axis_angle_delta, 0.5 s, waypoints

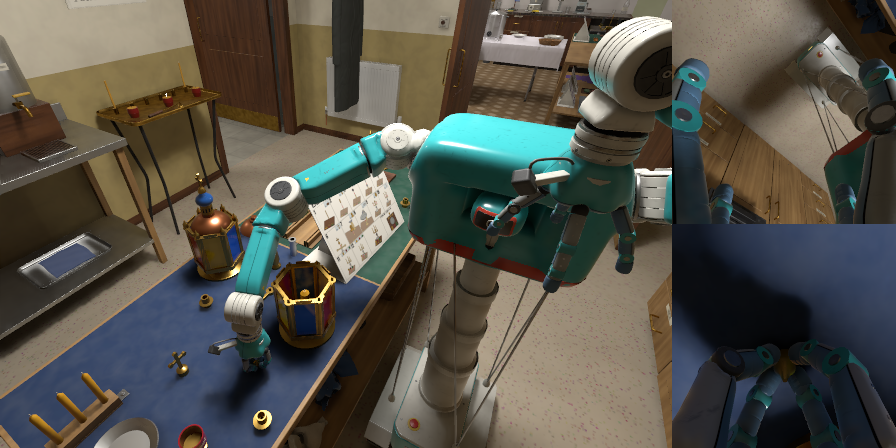R 499 -441 817, 0 -1 -100, -99 -12 0, 12, tips 0 -13 124, 14 0 124, 0 12 125, -12 0 124. L 414 67 1359, 0 0 -100, 0 -100 0, 126, tips 0 73 123, 73 0 123, 0 -73 123, -73 0 123. Base. Camera 839 -11 1645, -70 -39 -60, -49 87 -1

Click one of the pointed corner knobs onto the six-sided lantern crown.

right position: 0.0 0.0 1.2; gripper: 0.0; thumb: 0.0 1.9 -1.2; index: -2.5 0.0 -1.8; middle: 0.0 -2.6 -1.9; ring: 2.5 0.0 -1.8
left position: 0.0 0.0 0.0; rotation: 0.19 0.98 -0.02 0.1
